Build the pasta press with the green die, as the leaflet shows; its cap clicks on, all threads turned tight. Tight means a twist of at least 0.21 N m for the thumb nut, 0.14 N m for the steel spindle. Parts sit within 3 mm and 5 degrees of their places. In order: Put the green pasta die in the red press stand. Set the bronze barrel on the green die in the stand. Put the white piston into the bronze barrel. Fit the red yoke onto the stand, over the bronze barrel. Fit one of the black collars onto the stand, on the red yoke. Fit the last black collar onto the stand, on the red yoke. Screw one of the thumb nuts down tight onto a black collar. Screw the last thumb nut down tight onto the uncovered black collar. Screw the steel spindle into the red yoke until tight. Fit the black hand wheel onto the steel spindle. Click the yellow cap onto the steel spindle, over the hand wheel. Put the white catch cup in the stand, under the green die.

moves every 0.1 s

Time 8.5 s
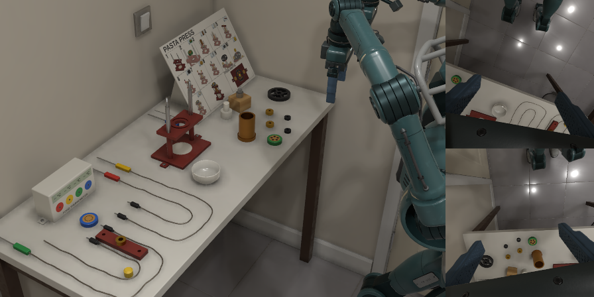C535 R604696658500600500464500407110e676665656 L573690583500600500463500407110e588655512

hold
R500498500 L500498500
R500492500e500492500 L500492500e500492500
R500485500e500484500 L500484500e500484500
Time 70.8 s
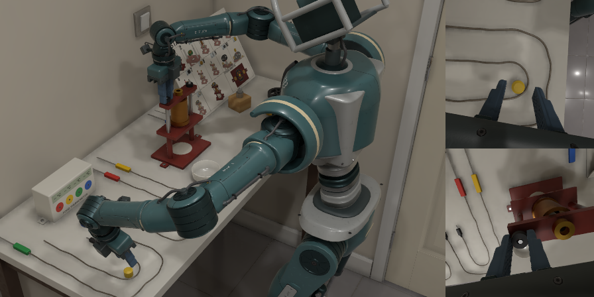C535 R459737651499600499553501585023e530685676 L441780525523594525575500434040e487698476

R500507500
hold
hold
R500504500500500499513
hold
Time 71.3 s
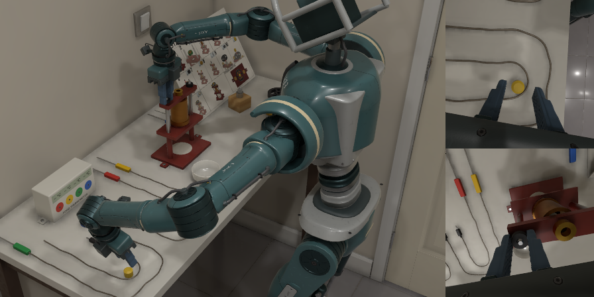C535 R459738651499600499553501585024e530685676 L441780525523594525575500434040e487698476

R500503500
hold
hold
hold
hold
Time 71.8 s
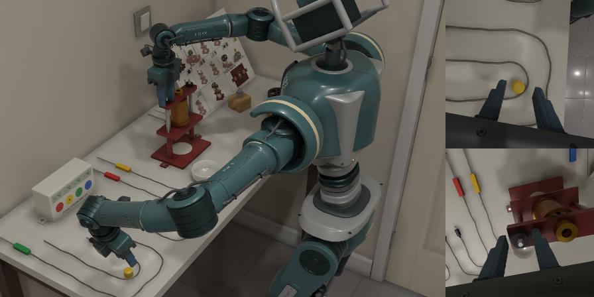C535 R459739651500600499553501585036e530686676 L441780525523594525575500434040e487698476

R501487501500499500509
R504475504500497500500
R514476512500492500500
R526486521500485500500
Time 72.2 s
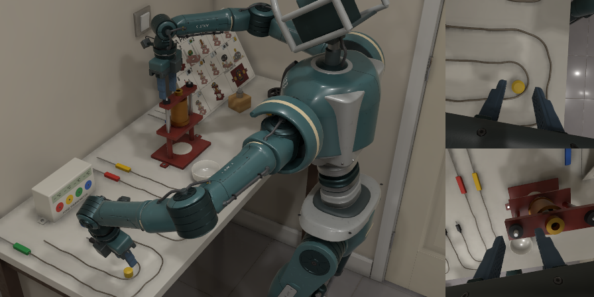C535 R462731653500600499548501588045e532682678 L441780525523594525575500434040e487698476

R534493529499480500500
R539497533499477499500
R542502534500475499500
R542506534500475499500
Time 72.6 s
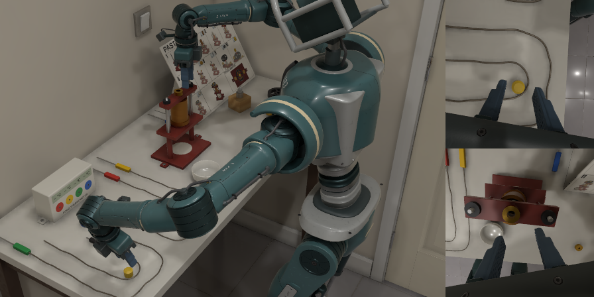C535 R477730666500600499517501598045e547682694 L441780525523594525575500434040e487698476

R539515533500475499500
R537522532500475499500
R536527530500475499500
R535529529500475499500
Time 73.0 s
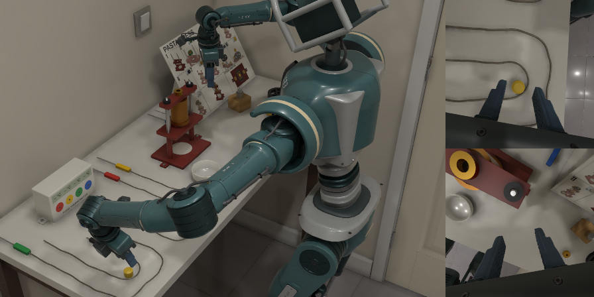C535 R492737678500600499486501599045e563687705 L441780525523594525575500434040e487698476

R534530529500475500500e538511515
R534530529500476500500
R534529529500476499500
R535530528500475499500
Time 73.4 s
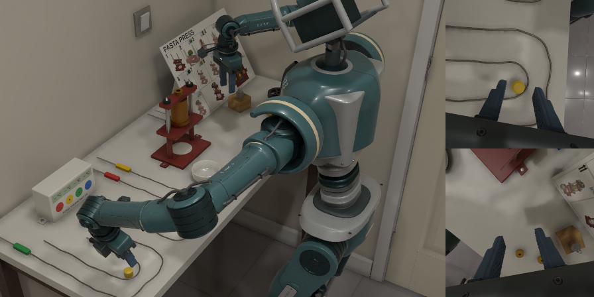C535 R508751691501600499448501585045e580693710 L441780525523594525575500434040e487698476

R534530529500475500500
R535531529500475500500
R535530529500475499500
R534530528500475499500
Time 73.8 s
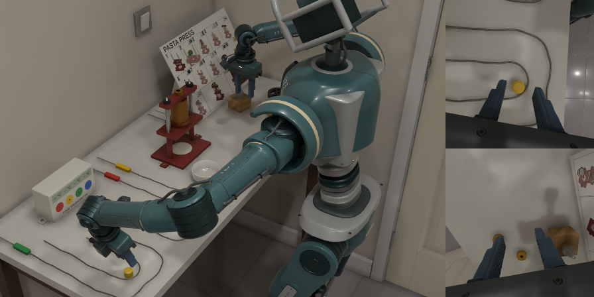C535 R521762702500600500424500565045e596698712 L441780525523594525575500434040e487698476

R534530529500475500500
R534530529500475500500
R533528528500476500500
R530526525500478500500
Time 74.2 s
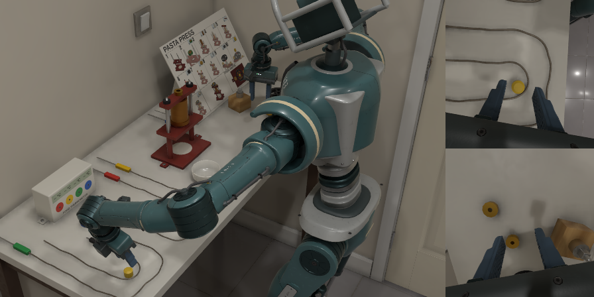C535 R538776715500600500405500530045e609700711 L441780525523594525575500434040e487698476

R524520519500483500500
R516514513500488500500
R508507507
hold
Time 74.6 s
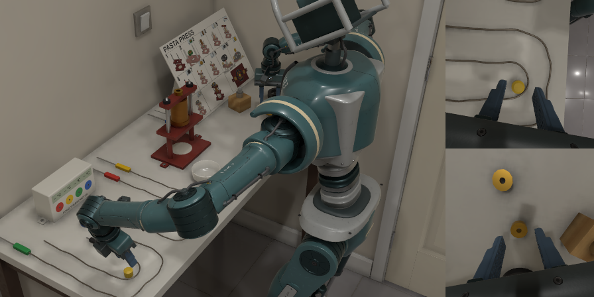C535 R545782721500600500401500512045e614701709 L441780525523594525575500434040e487698476

hold
hold
R500512500500504500500
R501523500500508500500e491502502
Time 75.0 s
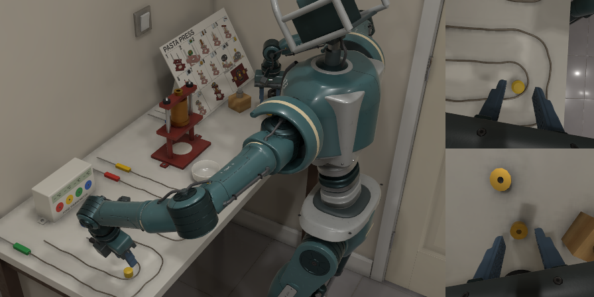C535 R545786721500600500401500516045e614702709 L441780525523594525575500434040e487698476

R501527500
R500522501500503500472
R501514500
hold
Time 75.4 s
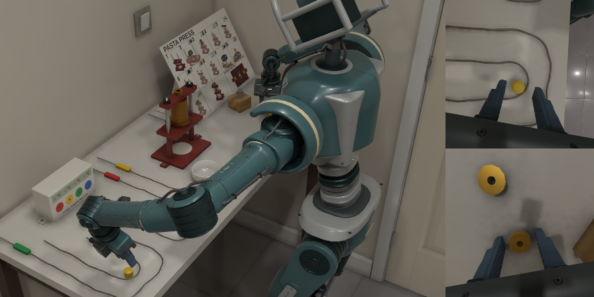C535 R546793722500600500402500520045e610703710 L441780525523594525575500434040e487698476

hold
R500500500
hold
hold
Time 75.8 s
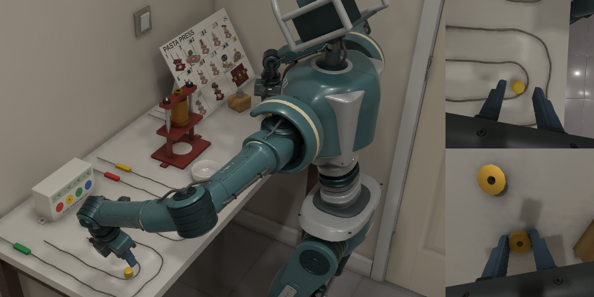C535 R546793722500600500402500520030e610703710 L441780525523594525575500434040e487698476

hold
R500498500
R500488500
R498476500500499500500
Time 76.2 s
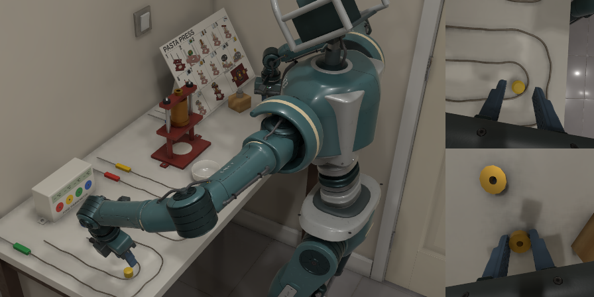C535 R546790722500600500402500520029e611703710 L441780525523594525575500434040e487698476

R492465495500495500500
R484460489500489500500
R474461483500483500500
R466465478500479500500
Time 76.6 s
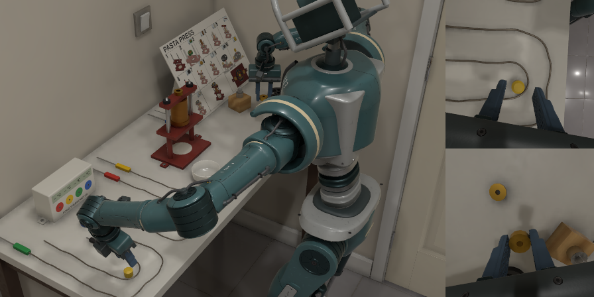C535 R537774716500600500400500501029e610700710 L441780525523594525575500434040e487698476

R462468476500477500500
R462468476500476500500
R462468476500476500500
R462468476500477500500e463488501 Le499500500
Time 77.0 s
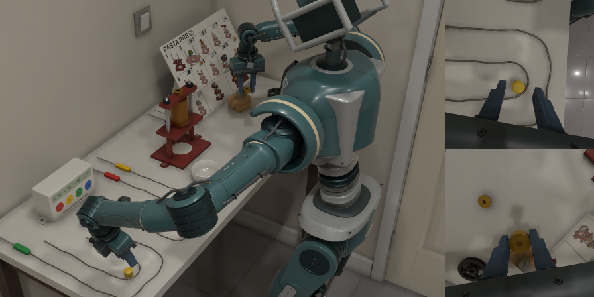C535 R521761706500600500405500467029e597697712 L441780525523594525575500434040e487698476

R462468475499477500500
R463468475499477500500
R463469475500477500500
R462469476500477500500
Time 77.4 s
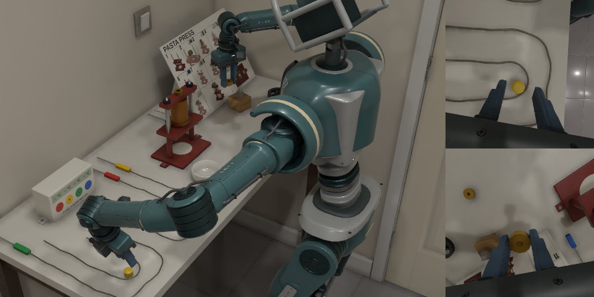C535 R507749697500600500419499441029e581692711 L441780525523594525575500434040e487698476

R462468476500477500500
R462468476500477500500
R463468476500477500500
R463470475499477500500
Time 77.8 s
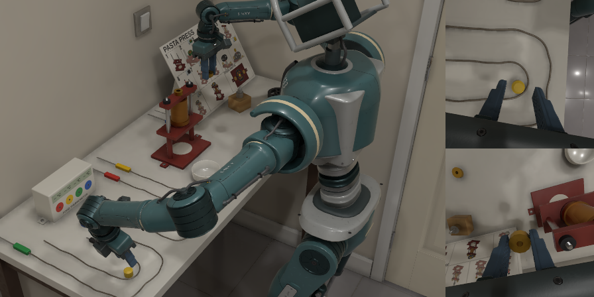C535 R489734686500600499447499415029e563687705 L441780525523594525575500434040e487698476

R462476475499478500500
R463486476500480500500
R474500483500486501500
R486511491500492501500
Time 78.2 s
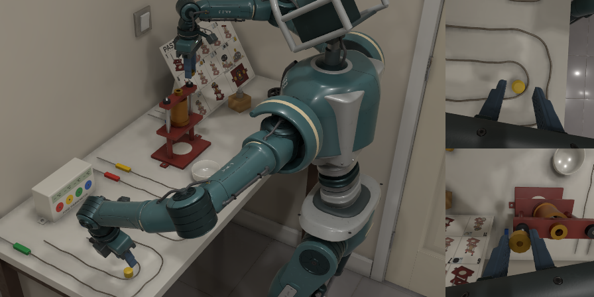C535 R477730678500600498469499405029e549684696 L441780525523594525575500434040e487698476

R496511498
hold
R500500500
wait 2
R500501500
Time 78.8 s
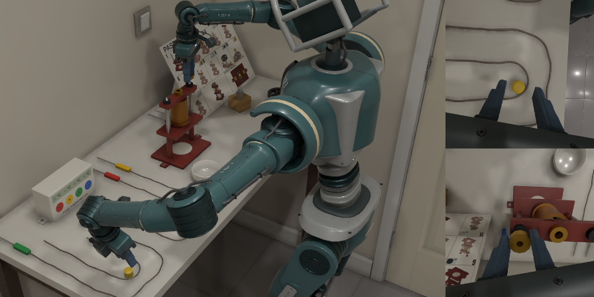C535 R476733677500600498471498404029e548685695 L441780525523594525575500434040e487698476

R500503500
R501506500
R501508500500504500500e501500501
R500506500500523500500e500498500
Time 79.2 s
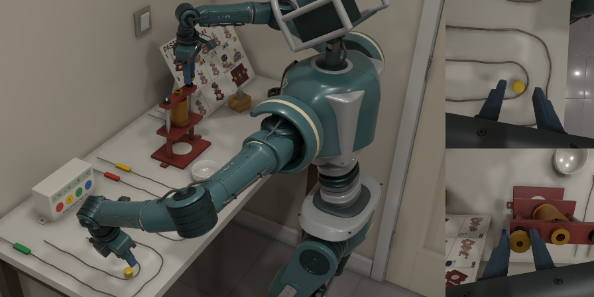C535 R476734677500600498471498404029e548686696 L441780525523594525575500434040e487698476

R499502500500543500500
R499501499500554500500
R499501499500556500500
R499501500500556500500
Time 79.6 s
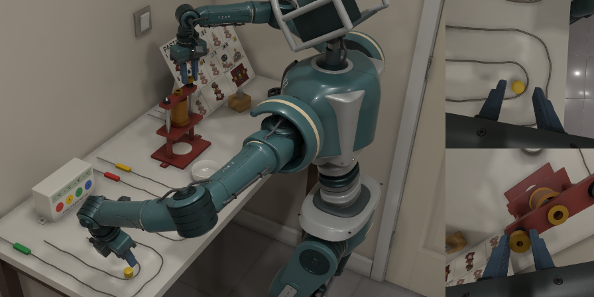C535 R476735677500600499421499439029e548685696 L441780525523594525575500434040e487697476

R499501500500557500500
R499501500500557500500
R498501500500557500500e501495499
R499501500500557500500
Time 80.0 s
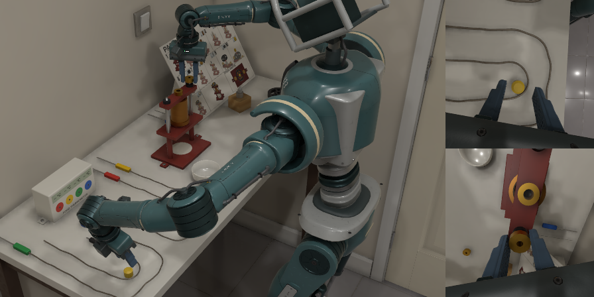C535 R476735677500600498403500526029e548684695 L441780525523594525575500434040e487698476

R499501501500557500500
R499501501500556500500
R499501501500557500500
R499500501500557500500
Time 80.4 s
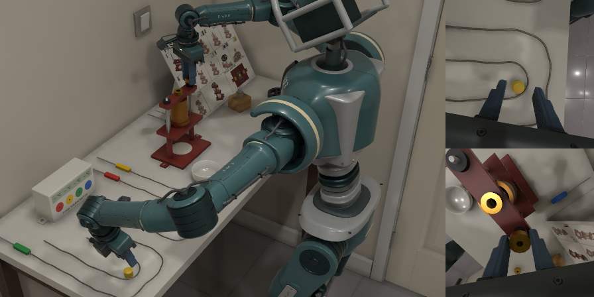C535 R476735677499600498453501588029e548683695 L441780525523594525575500434040e487698476

R499500501500557500500
R499500501500557500500e501493499
R500500501500557500500
R500500501500557500500
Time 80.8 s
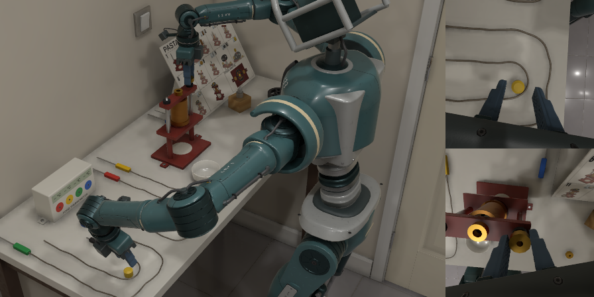C535 R476735677499600498532502595029e548680695 L441780525523594525575500434040e487697476

R500500501500557500500
R500500501500556500500
R500500501500556500500
R500500501500557500500
